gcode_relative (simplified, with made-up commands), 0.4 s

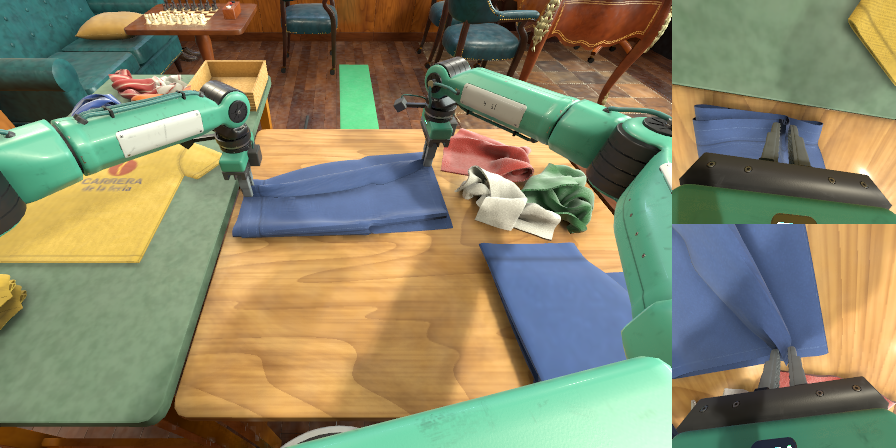R 733 -391 807, -1 -1 -100, 98 -22 -1, 12. L 710 69 811, 1 -1 -100, 97 -22 1, 12. Base. Head -12 48. Camera 133 -18 1299, 65 -14 -75, -21 -98 0

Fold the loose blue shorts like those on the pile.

T1 G91 G1 X15.5 Y-3.9 Z-6.1 A0.3 B0.0 C0.0 S27.4
T2 G91 G1 X15.4 Y-2.5 Z-5.4 A0.5 B0.0 C-0.3 S30.2
